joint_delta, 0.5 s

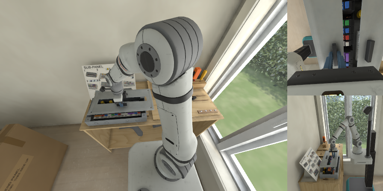R joints -37 15 119 1 47 127, 402 261 155, -2 -1 -100, 100 0 -2, 12. Torso joints 545. Base. Head -5 49. Camera 2 144 694, 65 -6 -76, -9 -100 0

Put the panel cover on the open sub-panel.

R441555482491456565488 B500500500
